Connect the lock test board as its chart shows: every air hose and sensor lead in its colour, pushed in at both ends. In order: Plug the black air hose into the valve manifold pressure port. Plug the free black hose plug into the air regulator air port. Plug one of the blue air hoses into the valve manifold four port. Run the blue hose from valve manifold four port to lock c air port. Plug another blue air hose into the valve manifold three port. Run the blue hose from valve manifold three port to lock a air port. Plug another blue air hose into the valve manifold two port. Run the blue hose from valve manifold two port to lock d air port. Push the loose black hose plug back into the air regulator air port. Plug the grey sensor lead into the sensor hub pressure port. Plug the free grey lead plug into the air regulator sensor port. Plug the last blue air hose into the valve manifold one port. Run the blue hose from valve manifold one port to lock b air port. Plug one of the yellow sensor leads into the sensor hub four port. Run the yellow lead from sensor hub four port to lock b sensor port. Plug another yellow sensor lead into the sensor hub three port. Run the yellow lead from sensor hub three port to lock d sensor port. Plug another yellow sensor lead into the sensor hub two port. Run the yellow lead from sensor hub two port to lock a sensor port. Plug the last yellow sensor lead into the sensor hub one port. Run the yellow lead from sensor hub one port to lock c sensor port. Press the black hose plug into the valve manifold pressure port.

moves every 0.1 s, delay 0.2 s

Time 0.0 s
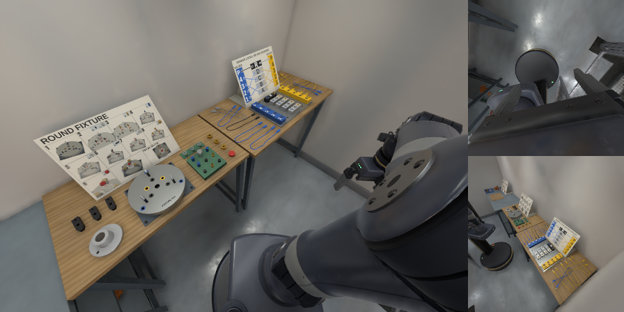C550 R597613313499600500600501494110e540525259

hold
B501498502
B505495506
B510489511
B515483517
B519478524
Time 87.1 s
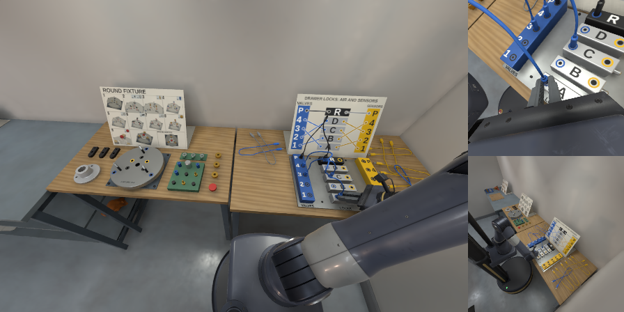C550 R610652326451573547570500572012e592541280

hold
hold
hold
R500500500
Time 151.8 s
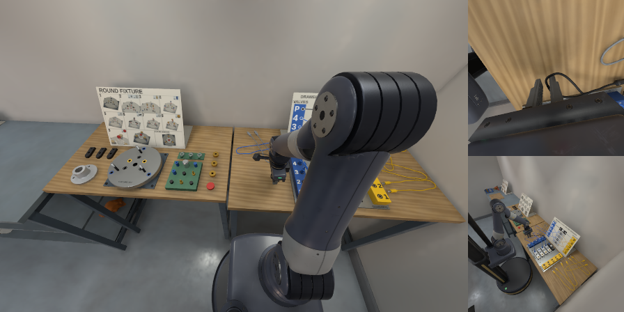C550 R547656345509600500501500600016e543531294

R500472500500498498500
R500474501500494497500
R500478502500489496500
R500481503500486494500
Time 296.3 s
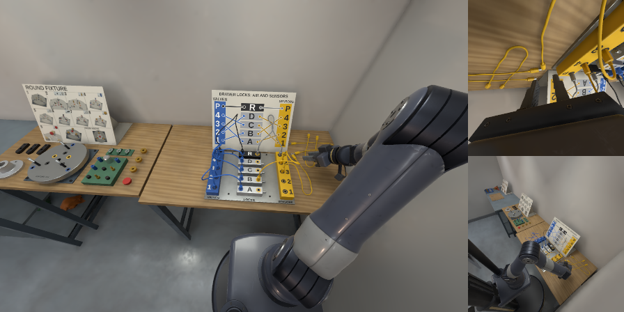C550 R585647374463569562414499449030e575539299

R498503502502503500500
hold
hold
hold
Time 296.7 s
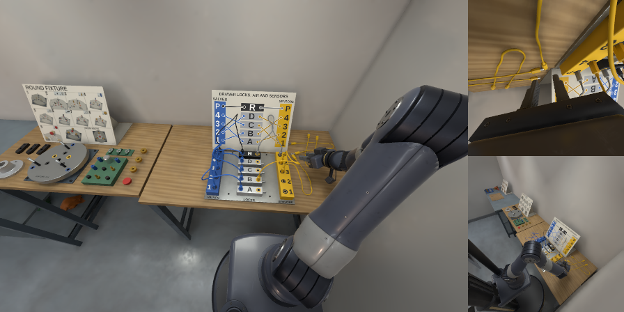C550 R585649376467567566411500455030e575540300

hold
R498503503500501500497
R495507507500501500497
R493512513500502500500
R491515518500503500500
R491516517
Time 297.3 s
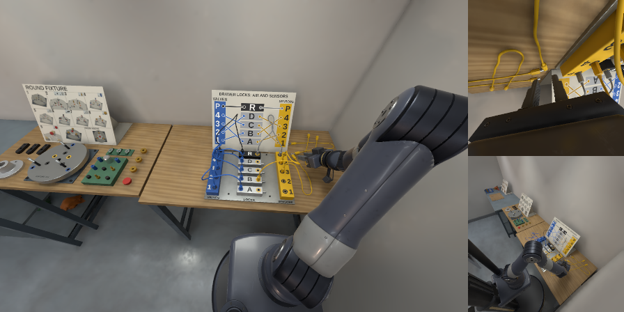C550 R583652379468567567410500457027e575541303

R493516513500502500500
R497514508
R498512505
R499509502
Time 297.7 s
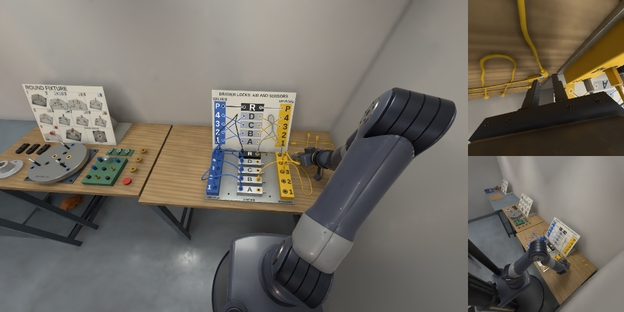C550 R580659385470567568409500459027e575546310

R499506501
hold
hold
hold
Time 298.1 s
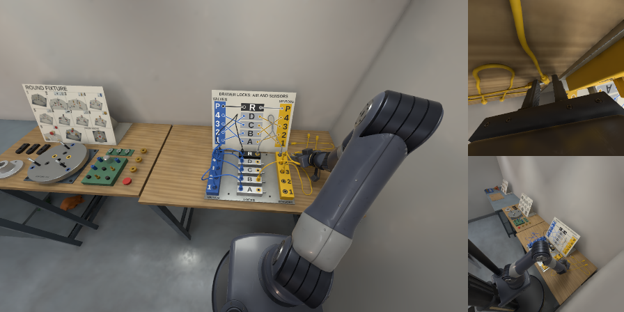C550 R579663386470567568409500460027e576548313

R500499499500500500473
hold
hold
hold
hold
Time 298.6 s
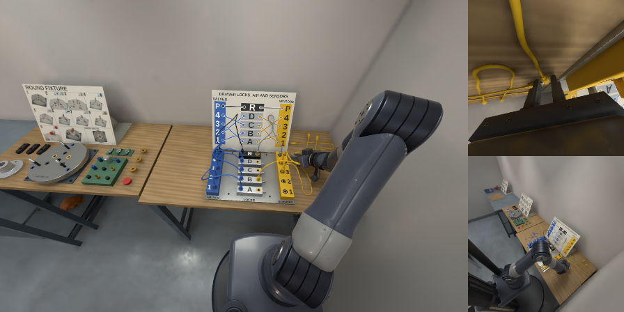C550 R579662386470567568409500460014e576548313

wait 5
R500495499
R500490499
R500484498500499499500
R501479498498497499500
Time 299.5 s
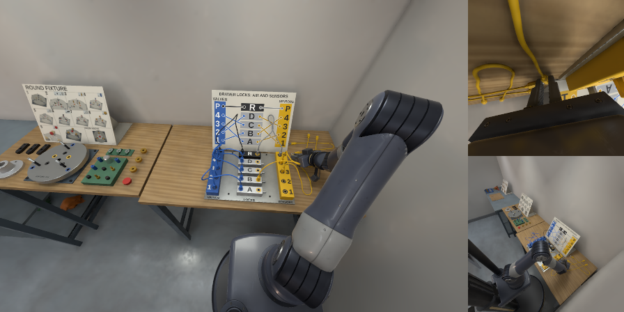C550 R579661386470567568409500459013e575547311

R502476496496493498500
R503475494495489497500
R504474492493486496500
R505472491491484495500
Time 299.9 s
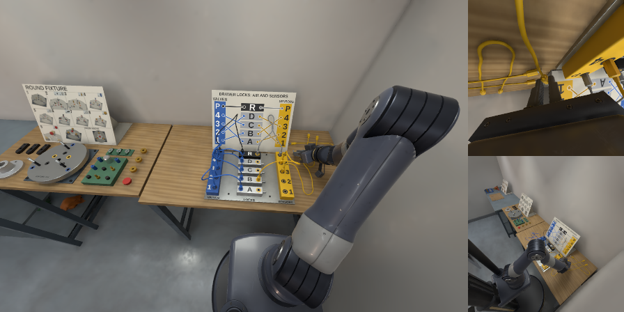C550 R580652385467570563412500453013e572541305

R506468489490480492500
R505465487489476490500
R500463487488474488500
R495462489488471485500
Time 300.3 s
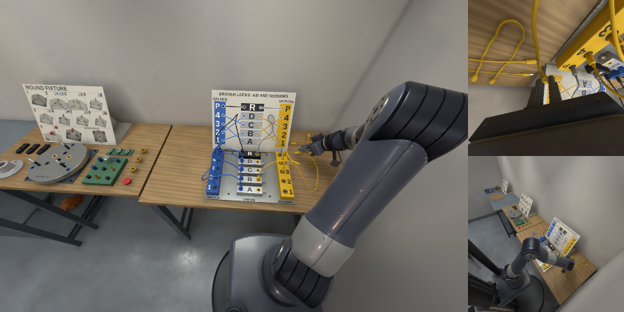C550 R582639381460581542428501431013e569538300

R489463490490469483500
R485463491492468482500
R482464492494467480500
R480467493496467480500
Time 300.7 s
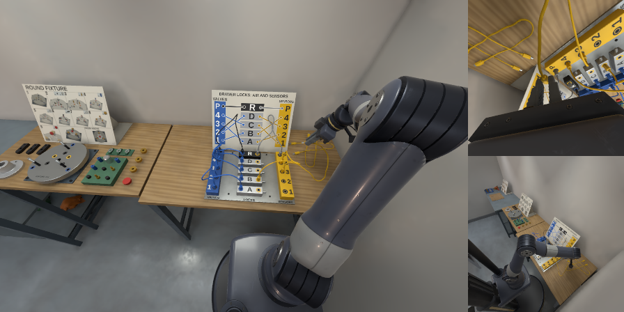C550 R579623376469594513465501406013e561534298

R478471494498467480500
R476476496501467479500
R474485497504468480500
R473490499507468481500
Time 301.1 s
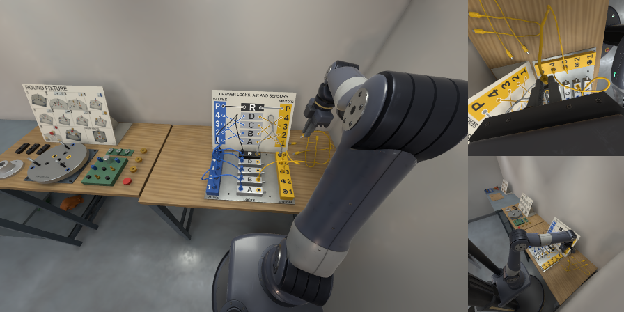C550 R569609373502600501520500402013e550530292

R472492500509468482500
R472494499511469483500
R471499498512470486500
R470504498513471488500
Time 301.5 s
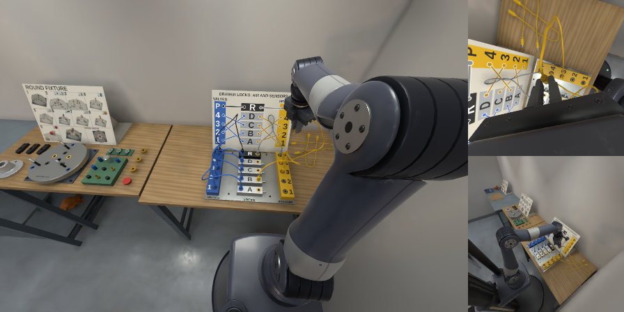C550 R557605372525594521564500423013e543526279

R468510498513472490500
R468515498513475492500
R470519498513477494500
R472522498512480496500
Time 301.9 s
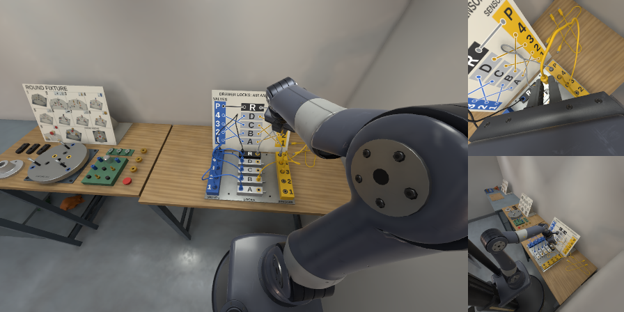C550 R545608372526585546587500451013e542525267

R478528499508486498500
R484535499505492499500
R489538499502496500500
R492539499
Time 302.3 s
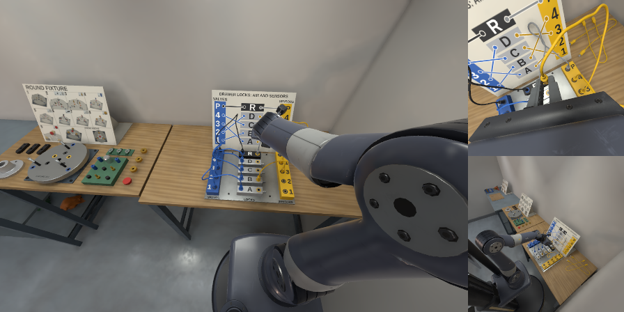C550 R534619371517575564597500475013e541525269

R494537499
R496533498
R498528497500500501500
R499524497
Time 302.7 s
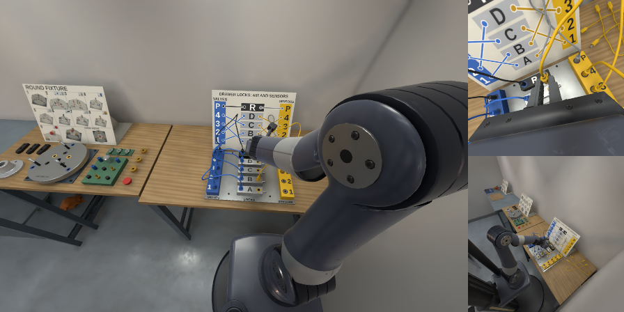C550 R531636371516574565597500477013e537527283

R500518497
R500510498500500500500
R501505499
hold
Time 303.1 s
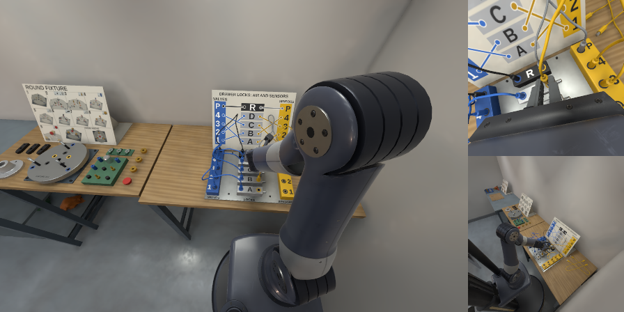C550 R530645370515574565597500477013e534530290

hold
hold
hold
R501501500
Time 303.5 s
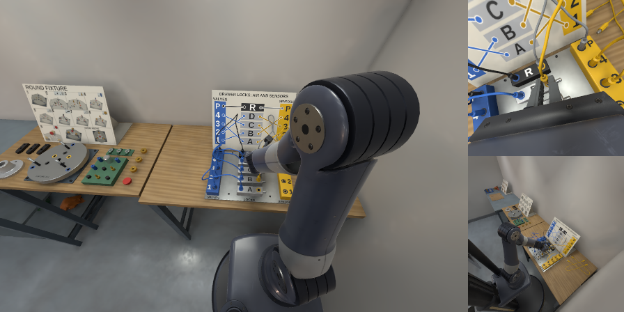C550 R530646370515574565597500477013e534530290

R501504500
R501506500501500500500
R501507500
R500507499
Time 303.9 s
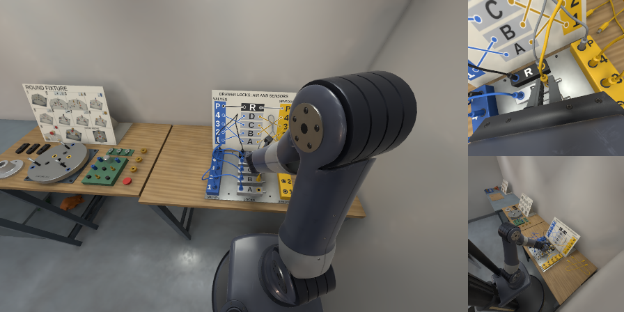C550 R530648370515574566597500477013e534530292

R500507499
R501506500
R501504500
R501503500
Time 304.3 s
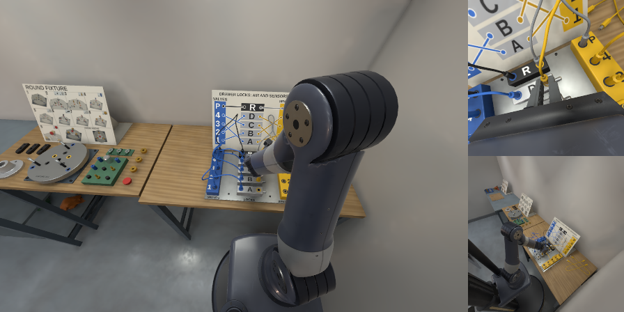C550 R530650370515573566597500477013e533532295

hold
hold
R501505500
R501508500
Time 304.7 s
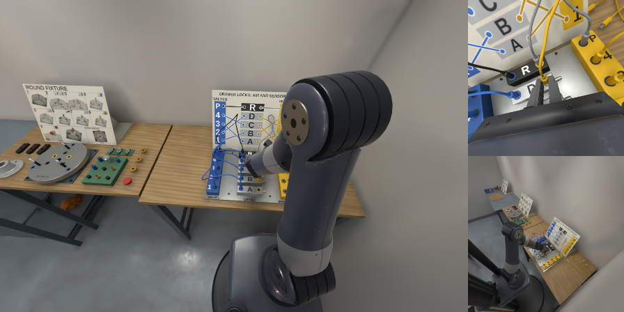C550 R530651370515573566597501477013e533532296

R501511500
R501513500
hold
hold
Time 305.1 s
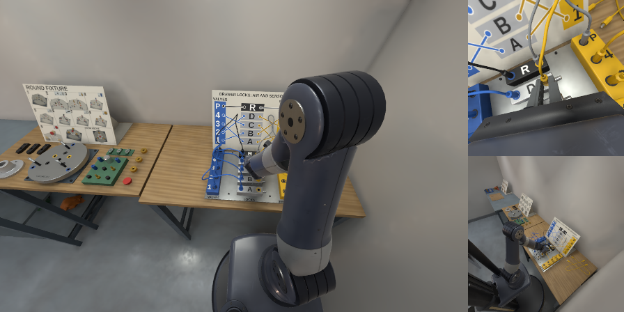C550 R530653370515572567597501477013e532533298

R501505500
R501501500
hold
hold
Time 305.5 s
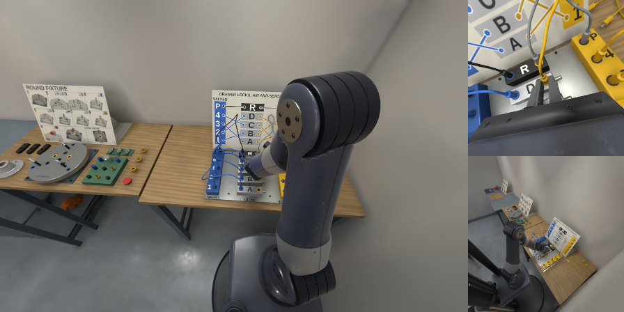C550 R530652370516572567597500477013e532533298

hold
R501500500499500500510
R501500500499500500507
hold
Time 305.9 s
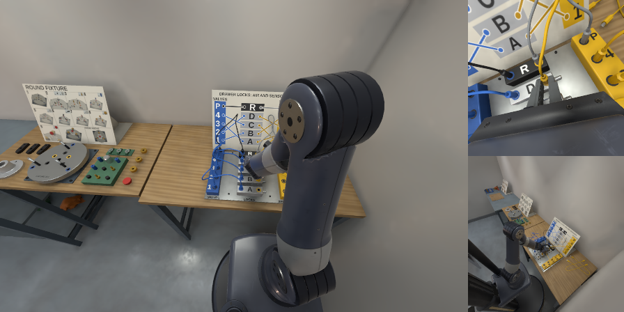C550 R530652370515573566597501477013e532533297

hold
R500498499
R499493496
R499486493
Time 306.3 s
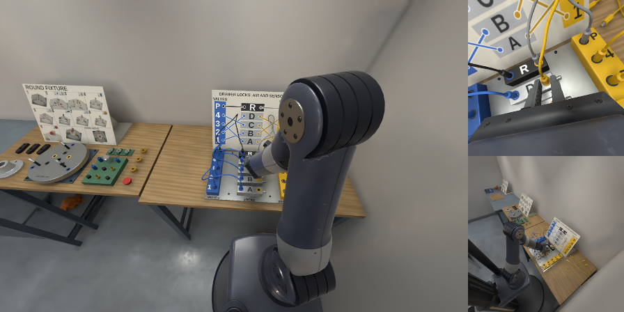C550 R530653370515574566597500477020e532532297

R499476490501500500500
R498469489
R498467489
R498467490
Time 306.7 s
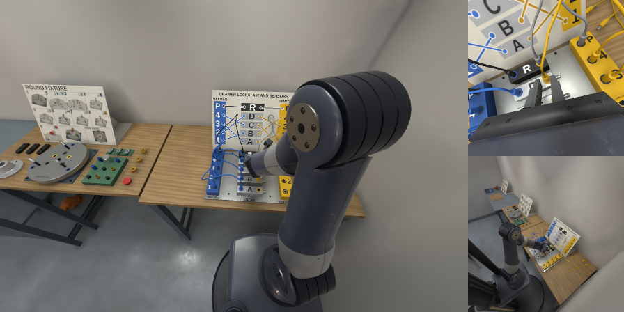C550 R530645367515573566597500477020e535528285

R498467492
R498467494500500500510
R498467495
R499464495
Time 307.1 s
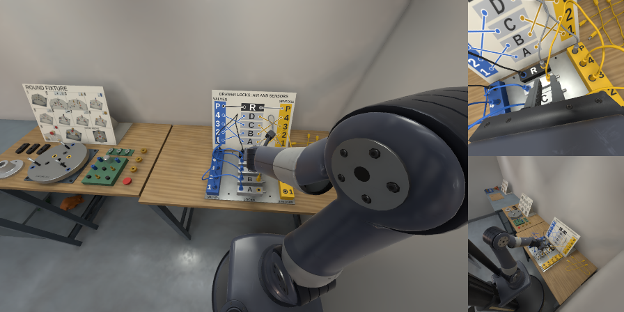C550 R528630363515573566597501477020e541525268

R502461494499502500500
R505457495497503500500
R507452497495504501500
R511449497493506502500
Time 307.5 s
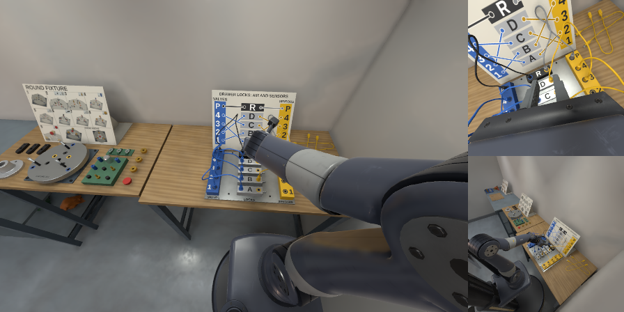C550 R528614360516574565597501475030e546525254

R516452498492507502500
R523458499491507503500
R533470501490508504500
R542480503489510504500
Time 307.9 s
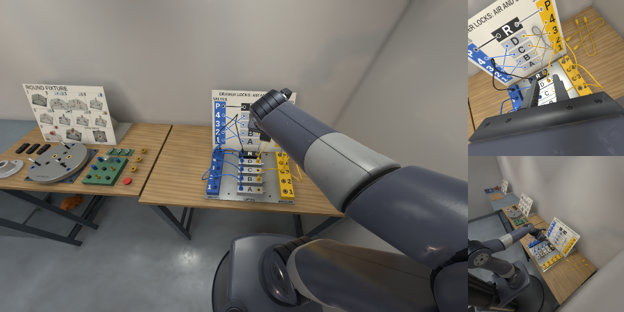C550 R533592359518581555595501468030e547526248

R548488505488511504500
R550493506489511505500
R547498507490511506500
R541503508490511505500
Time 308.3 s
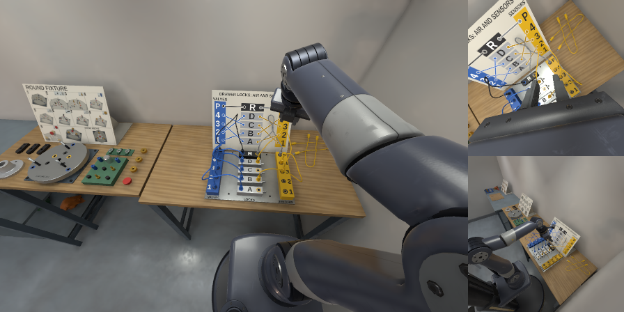C550 R551584361518591538589501455030e543525255

R533510510491511505500
R527515511492511505500
R524518511493511505500
R522518512493511505500
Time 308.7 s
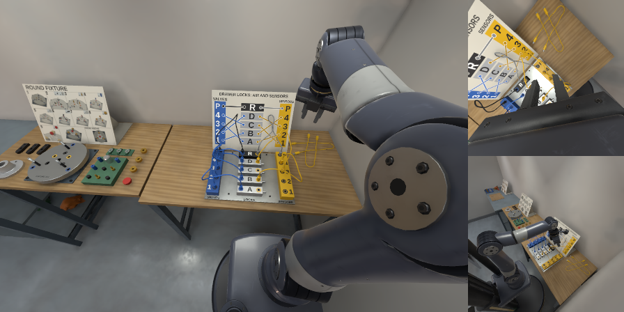C550 R567587365515596522581501441030e545525271

R521518512494511505500
R521517511494511506500
R521517510495511506500
R520518511495510506500
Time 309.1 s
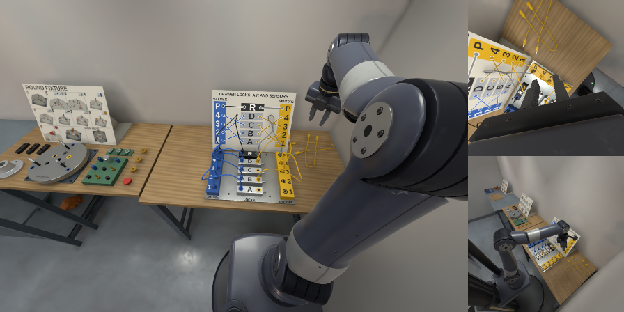C550 R577595370509599510570500428030e550528285

R517518511495509507500
R514519511495509507500
R511521510495508507500
R508523510495507509500
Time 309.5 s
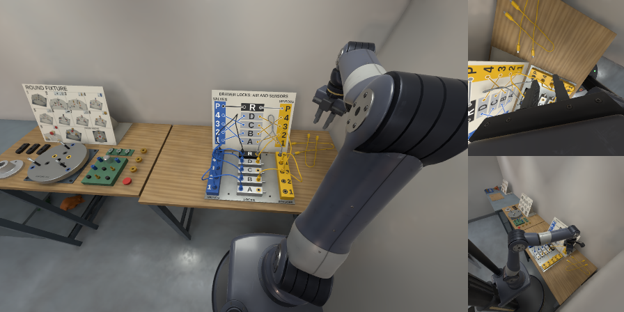C550 R585602375499600500558501419030e557533297

R506524510495506509500
R505524510495506509500
R504524510495506509500
R504524510495506509500
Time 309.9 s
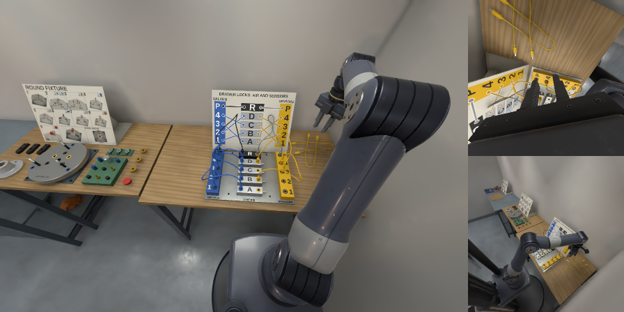C550 R588613380486599493549500413030e564541309

R504524510496506509500
R504523510497506509500
R504523509497506509500
R504523509496506509500
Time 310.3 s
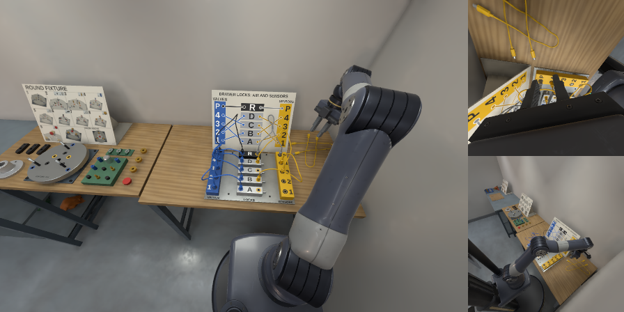C550 R590625385470595487540500408030e571551318

R504524509497505509500
R503525509497504509500
R502525508498504509500
R502525508498503508500
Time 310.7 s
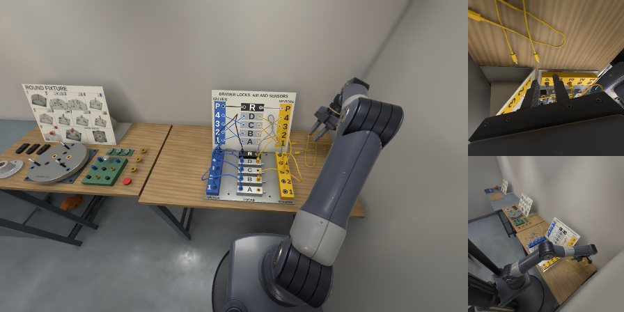C550 R592634389458590485534500406030e578562326

R502523506498503507500
R501520505498502506500
R500513504499501504500
R500507502500501502500
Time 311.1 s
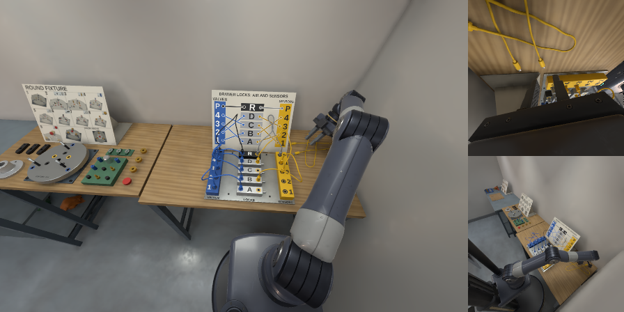C550 R592645393447583484529500404030e584574331

hold
hold
hold
hold
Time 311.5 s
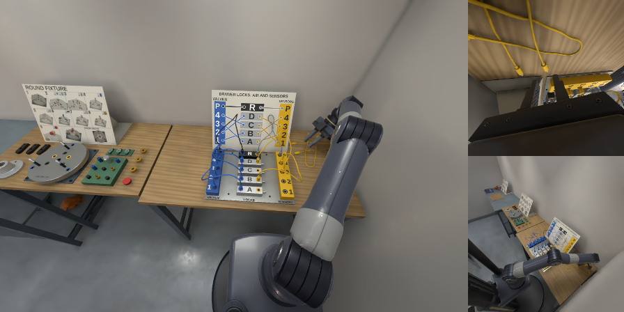C550 R593648394445582484528500404030e585577332

hold
hold
hold
R499499499
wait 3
R496503498
R492508497
R487515496500499500500
R484519495
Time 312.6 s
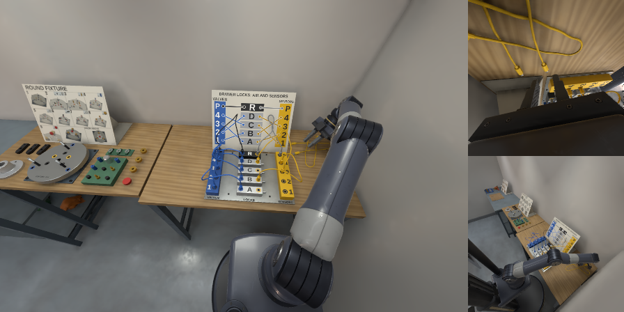C550 R591650393445582484528500404030e584576332

R485520495
R489518496
R492516497
R495513498
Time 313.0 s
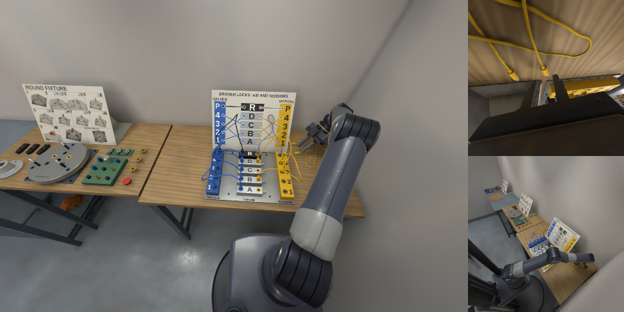C550 R585658392445582483529500404030e582575333

R498509499500499500500
R499505499
R500502499
hold
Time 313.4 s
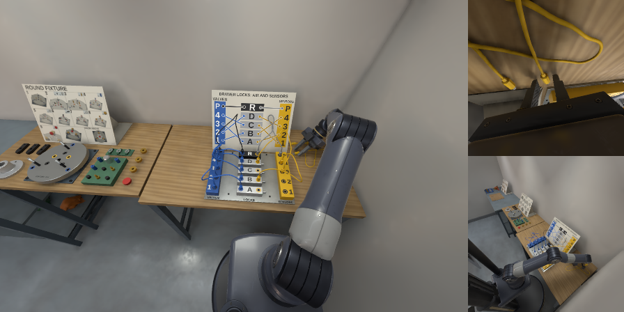C550 R584663392445582483530500405030e581577334

hold
R500499499500500500470
hold
hold
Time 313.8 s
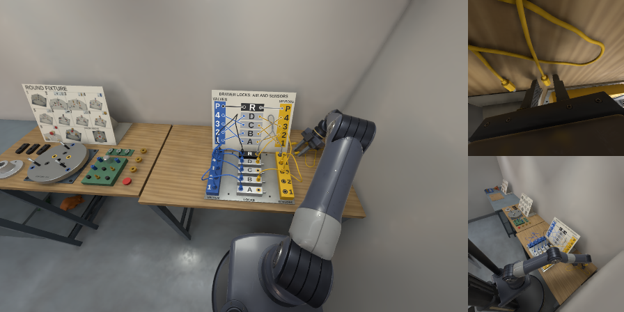C550 R584663392445582483530500405025e582577334

hold
hold
hold
hold
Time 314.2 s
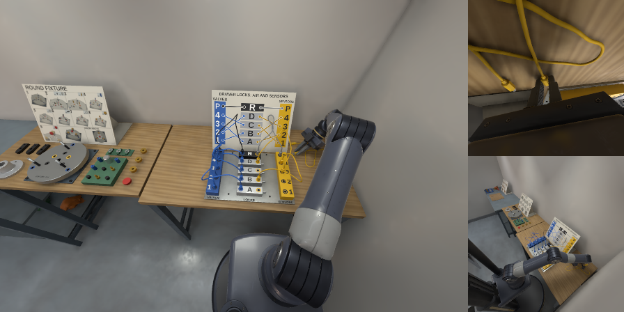C550 R584663392445582483530500405013e582577334

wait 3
R499496499
R500490499
R501482498501499499500
R502474498501498497500
R505465496502495494500
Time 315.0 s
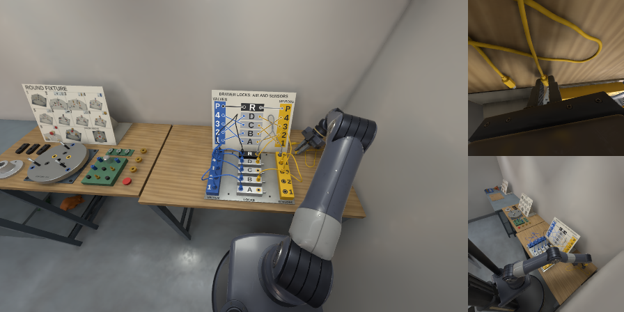C550 R584659391446582483530500405013e581574333

R508460495503491492500
R510455494504489490500
R510454493504488489500
R511452493505487488500
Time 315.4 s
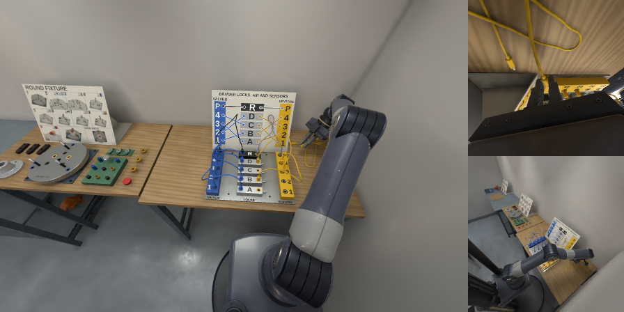C550 R588640389460590481543501410013e577564328

R512452492506487488500
R511454492507488489500
R510455492507488490500
R507456491507488490500
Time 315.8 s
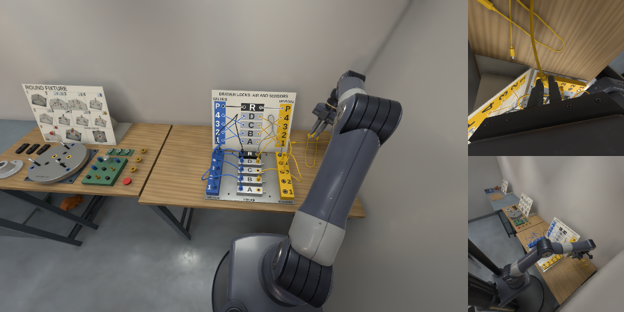C550 R592622387477596484558500418013e571552320

R505458490507489491500
R503460489508489492500
R502461488508489492500
R502460488508490492500
